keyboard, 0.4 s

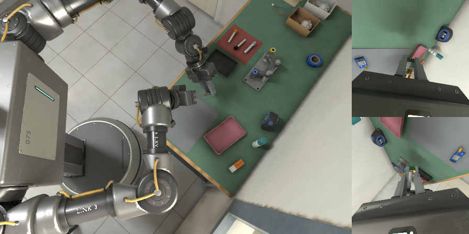R 88 773 315, 73 58 35, -67 70 24, 19. L 139 816 352, 45 74 -50, 67 -65 -36, 19. Camera 908, 0 96 29, 100 0 0

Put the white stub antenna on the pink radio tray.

R> i31 e25 j15 L> x19
